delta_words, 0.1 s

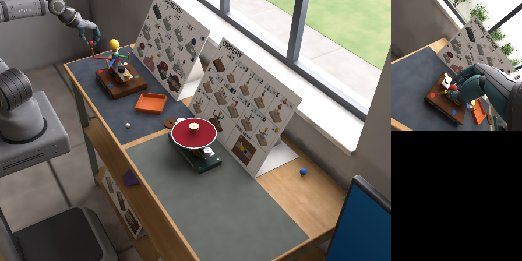R -412 875 1505, 0 100 0, 88 0 47, 11, tips 13 25 104, 20 50 105, 5 49 105. Base. Camera 1043, 0 66 75, 100 0 0

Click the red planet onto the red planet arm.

R left 1 down 8 close 11t501508498i499495498m501497499 B500500500
